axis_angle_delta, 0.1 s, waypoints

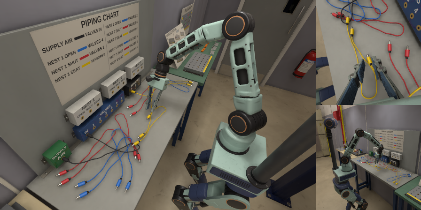R 481 -29 76, 4 42 -91, 100 -9 0, 24. Base. Camera 204 568 696, 27 -69 -67, -90 -43 8

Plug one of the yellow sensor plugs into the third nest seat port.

position: 0.0 0.0 -2.0; rotation: 0.00 0.00 1.00 4.5
base: 0.0 0.0 0.0
